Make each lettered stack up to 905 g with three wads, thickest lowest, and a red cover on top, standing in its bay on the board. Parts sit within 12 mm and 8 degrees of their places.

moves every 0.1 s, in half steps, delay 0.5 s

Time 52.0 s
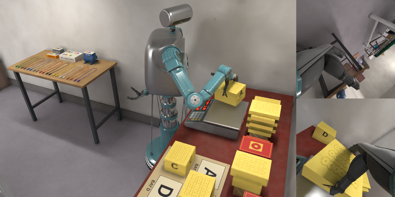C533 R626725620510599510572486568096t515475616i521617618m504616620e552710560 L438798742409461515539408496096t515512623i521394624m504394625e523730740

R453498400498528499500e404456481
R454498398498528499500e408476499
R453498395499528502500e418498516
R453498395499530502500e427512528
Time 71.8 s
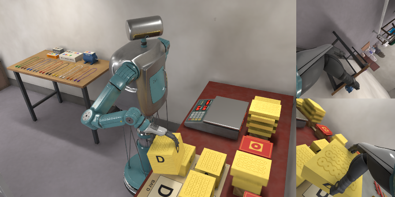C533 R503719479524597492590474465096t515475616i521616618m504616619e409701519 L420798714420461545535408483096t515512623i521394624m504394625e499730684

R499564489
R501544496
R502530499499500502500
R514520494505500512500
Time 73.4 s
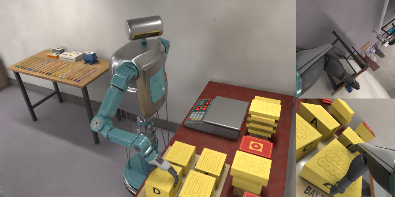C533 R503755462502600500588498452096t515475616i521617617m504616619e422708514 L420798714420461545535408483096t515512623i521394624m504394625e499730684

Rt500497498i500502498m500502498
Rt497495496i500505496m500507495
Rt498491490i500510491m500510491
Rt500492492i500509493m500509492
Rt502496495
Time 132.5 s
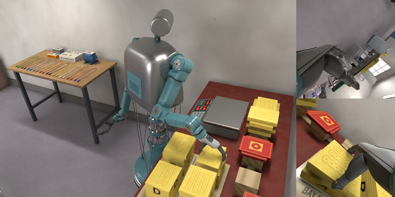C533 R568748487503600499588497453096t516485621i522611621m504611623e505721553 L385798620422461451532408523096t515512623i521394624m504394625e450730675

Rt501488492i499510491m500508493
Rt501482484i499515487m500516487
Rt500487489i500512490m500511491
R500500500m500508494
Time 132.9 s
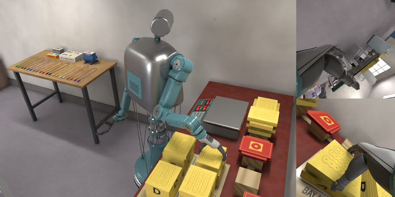C533 R568748487503600499588497453096t515482620i522614620m504614621e507722553 L385798620422461451532408523096t515512623i521394624m504394625e450731676

Rt499498498i500502499
hold
Re506502501
R500496500
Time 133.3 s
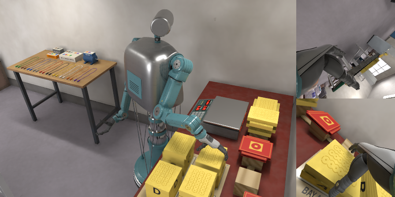C533 R568748487503600499588497453096t516465608i521628608m504628610e507722553 L385798620422461451532408523096t515512623i521394624m504394625e450731676

R503482504
R510466510
R528454527
R546450546
R564462562
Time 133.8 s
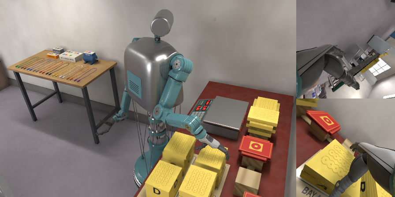C533 R568748487503600499588497453096t515464606i521630607m504630608e507723553 L385798620422461451532408523096t515512623i521394624m504394625e450731675

R576478574
R584486579
R584488581
R582488581
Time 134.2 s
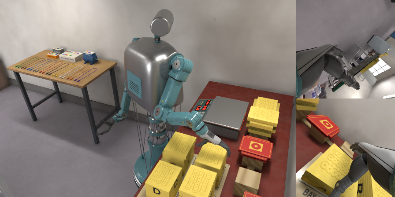C533 R572740491503600499588497453096t515463606i521630607m504630608e509722551 L385798620422461451532408523096t515512623i521394624m504394625e450730675

R582488579
R582486579
R584486579e561502481
R582488579500498502500e559494470
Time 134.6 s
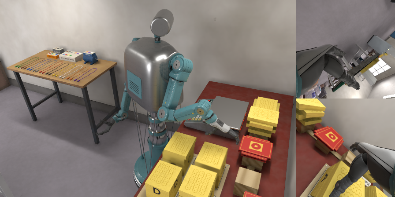C533 R589735507502600499588497452096t515463606i521630607m504630608e518726552 L385798620422461451532408523096t515512623i521394624m504394625e450730675

R580490580e572496483
R582490581e585500505
R584490581e589500516
R582492581e588496523
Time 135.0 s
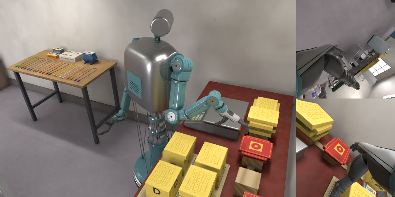C533 R604733522502600499588497452096t515463606i521630607m504630608e528729553 L385798620422461451532408523096t515512623i521394624m504394625e450730675

R582494579e586496540
R582496579e581494549
R582498581
R582500581500500500500
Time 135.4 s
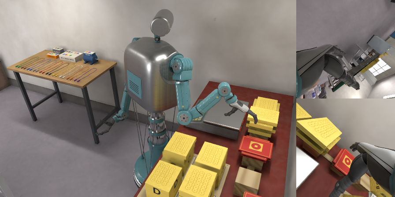C533 R621730539501600498588498453096t515463606i521630607m504630608e544728550 L385798620422461451532408523096t515512623i521394624m504394625e450730675

R582500581
R582500581
R582504581
R580516580
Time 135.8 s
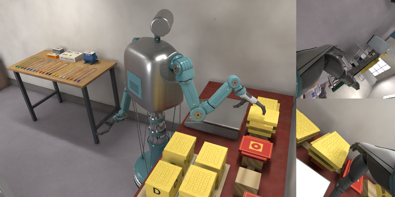C533 R641729559501600499588499453096t515463606i521630607m504630608e566727560 L385798620422461451532408523096t515512623i521394624m504394625e450730675

R579530576
R576542574
R572550573
R567552568
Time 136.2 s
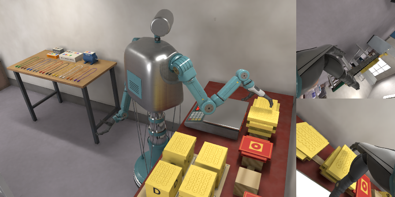C533 R657729574500600498588499452096t515463606i521630607m504630608e578723568 L385798620422461451532408523096t515512623i521394624m504394625e450730675

R559552559
R544554544
R529556531
R516548519
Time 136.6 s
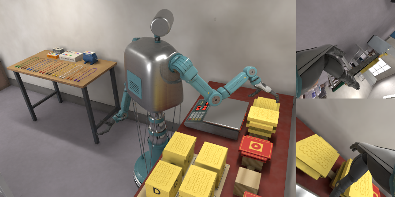C533 R676736592500600498588499453096t515463606i521630607m504630608e591714583 L385798620422461451532408523096t515512623i521394624m504394625e450730675

R508536509
R503520504
R500508502500500500500
R498502500
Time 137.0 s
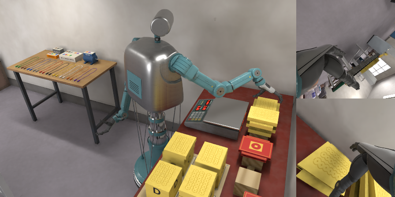C533 R686745602500600498588499453096t515463606i521630607m504630608e596707590 L385798620422461451532408523096t515512623i521394624m504394625e450730675

hold
hold
R498510500t500503503i500496503m500497503
R498518498t500508508i500491508m500492508
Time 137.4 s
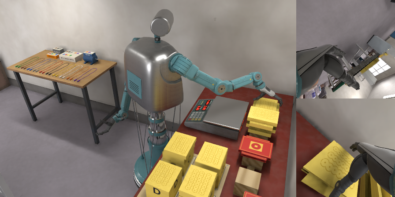C533 R689753605501600498588498453096t515463606i521630607m504630608e597705592 L385798620422461451532408523096t515512623i521394624m504394625e450730675

R498516498t500512510i500488510m500488510
R500508500t500511508i500488509m500487509
Rt500509505i500486509m500486508
Rt500500501i500494504m500495503
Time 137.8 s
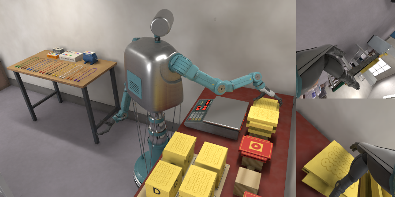C533 R689753605501600498588499453096t515463606i521630607m504630608e597705592 L385798620422461451532408523096t515512623i521394624m504394625e450730675

Rt500498497i500497500m500501498
R498504500500500502500t500500499
Rt500502500i500498500m500499500
Rt500507504i500496502m500496502
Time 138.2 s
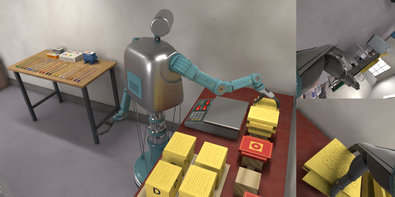C533 R688755605501600498588498453096t515473615i521619617m504618619e597705592 L385798620422461451532408523096t515512623i521394624m504394625e450730675

R500502500t500506503
Rt500504502
hold
hold
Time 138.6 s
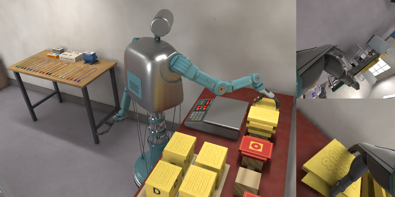C533 R688756605501600498588499453096t515472613i521616618m504617618e597705592 L385798620422461451532408523096t515512623i521394624m504394625e450730675

Rt499501500m500497501
hold
hold
Rt499502501i500495503m500495502
hold
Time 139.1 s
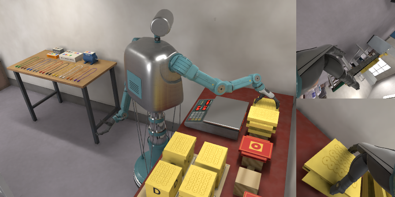C533 R688756605501600498588499453096t515477616i521615618m504615620e597705592 L385798620422461451532408523096t515512623i521394624m504394625e450730675

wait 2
R500482498
R497460496
R495432487
R487416474
R477410456
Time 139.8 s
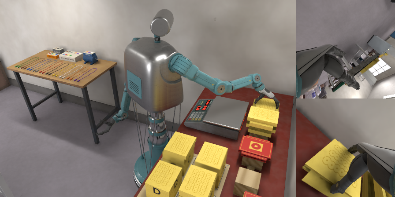C533 R688756605501600498588498453096t515478617i521615619m504614621e597705592 L385798620422461451532408523096t515512623i521394624m504394625e450730675

R470414441
R460430424e489520447
R451450412e481526437
R446472405
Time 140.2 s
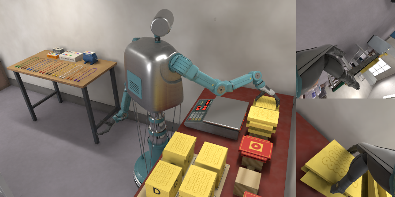C533 R688748604500600498588499453096t515478617i521614620m504613621e597706591 L385798620422461451532408523096t515512623i521394624m504394625e450730675

R443488401
R441498400
R439500400
R437498403
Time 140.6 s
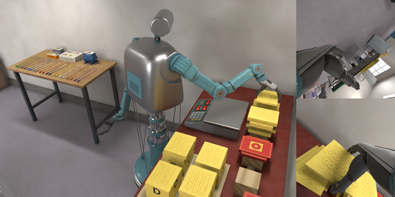C533 R681730592501600499588499453096t515478617i521613620m504613621e595710583 L385798620422461451532408523096t515512623i521394624m504394625e450730675

R438498405
R436500405
R434500405t500502500
R432500408
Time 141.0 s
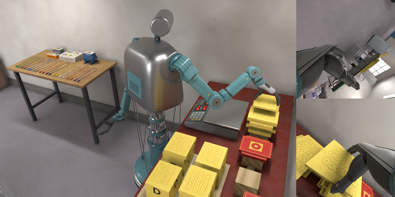C533 R669727571501600499588499453096t515478617i521613620m504613621e587717569 L385798620422461451532408523096t515512623i521394624m504394625e450730675

R432500408
R430500408
R429500411
R427502411
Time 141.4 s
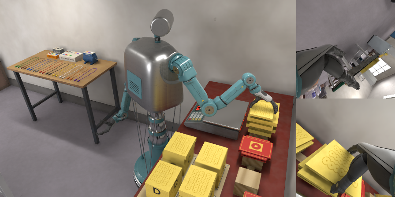C533 R654726548501600498588499453096t515478617i521613620m504613621e573722555 L385798620422461451532408523096t515512623i521394624m504394625e450730675

R427504413
R425502413
R423502414498502500500e444496475
R422504416
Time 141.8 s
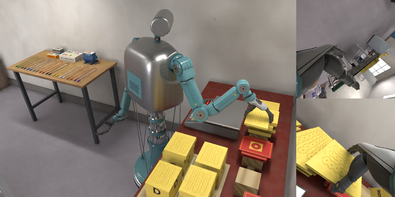C533 R641726531501600499588499453096t516479617i521613620m504613621e563724549 L385798620422461451532408523096t515512623i521394624m504394625e450730675

R422504418
R422502418
R420502418500500500500
R416502419
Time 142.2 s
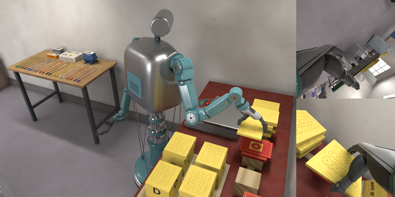C533 R625727512501600498588499453096t516479617i521613620m504613621e552724543 L385798620422461451532408523096t515512623i521394624m504394625e450730675

R416502421
R415504424
R415504425
R413502426
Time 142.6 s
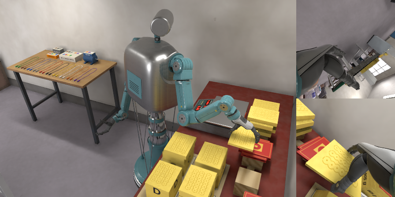C533 R608727494501600498588498452096t516479617i521613620m504613621e541723539 L385798620422461451532408523096t515512623i521394624m504394625e450730675

R413502426
R411502426e470472475
R410502429e474468473
R410502431
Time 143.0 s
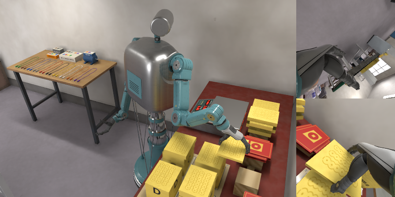C533 R590728477501600498588498453096t516479617i521613620m504613621e532719534 L385798620422461451532408523096t515512623i521394624m504394625e450730675

R408504431
R413506436
R423512444
R443526459
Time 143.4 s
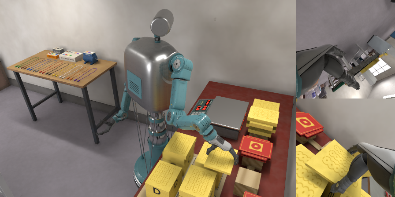C533 R571729461501600498588498453096t516479617i521613620m504613621e524714528 L385798619422461451532408523096t515512623i521394624m504394625e450730675

R462540473
R479540486
R491534494
R498520498
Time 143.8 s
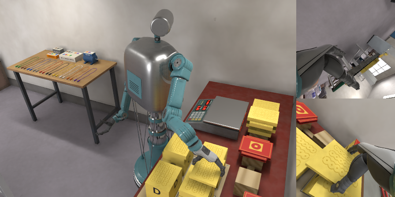C533 R550730445501600498588498453096t516479617i521613620m504613621e517702520 L385798620422461451532408523096t515512623i521394624m504394625e450730675

hold
hold
Rt497502501
Rt499500500i500499500m500499500
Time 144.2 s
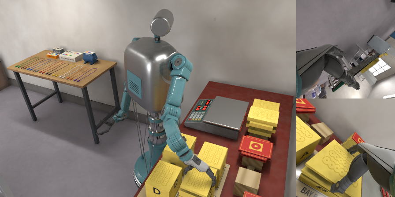C533 R543736440501600498588498453096t516479617i521613620m504613621e516700519 L385798620422461451532408523096t515512623i521394624m504394625e450730675

Ri500501500m500501500
Rt501498499i500502499m500502499
Rt498498499i500502499m500502499
Rt500497498i500502498m500502498
Rt501494497i500507495m500507495
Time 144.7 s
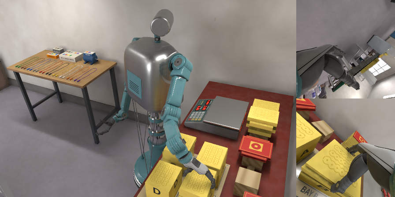C533 R542739440501600498588498452096t515479617i521613620m504613621e517700519 L385798620422461451532408523096t515512623i521394624m504394625e450730675

Rt502488491i500512490m500512490
Ri500512490m500513490
Rt501494495
Rt500498498
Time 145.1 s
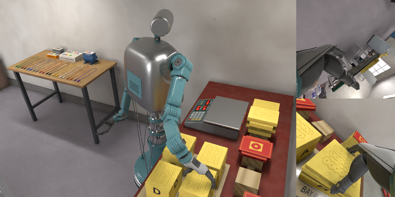C533 R542739440501600498588498452096t514477616i521616619m504615620e517700519 L385798620422461451532408523096t515512623i521394624m504394625e450730675

hold
hold
hold
R500496502
